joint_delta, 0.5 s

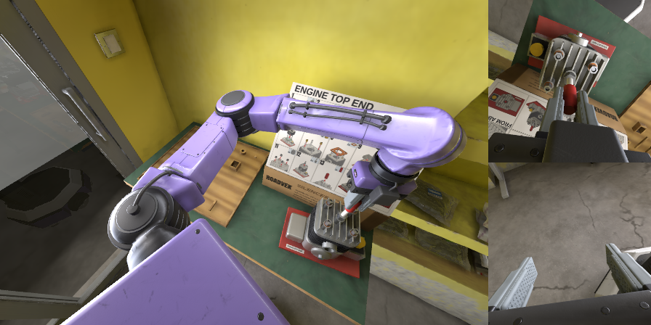R joints 17 26 51 51 -58 -51 36, -101 -287 486, -82 0 -57, 0 100 0, 94. L joints 97 25 101 102 -35 -128 -19, 435 27 1097, 0 0 -100, -59 80 0, 19. Torso joints 778. Base. Head 48 50. Camera 102 57 1490, 43 47 -77, 74 -68 0

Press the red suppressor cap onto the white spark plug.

R500500500500501499500500 L450504504516447512495481 B500500500
